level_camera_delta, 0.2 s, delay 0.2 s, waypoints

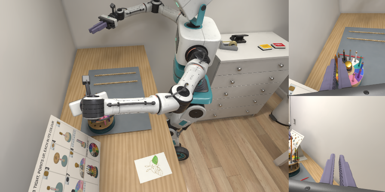R -315 459 1016, -59 10 -80, -81 -1 59, 13. L -240 532 495, -38 61 69, 87 0 48, 7. Base. Camera 1640, 1 71 70, 100 -2 0

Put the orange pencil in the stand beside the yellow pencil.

R500500500500500500500 L500508500500500501493 B500500500
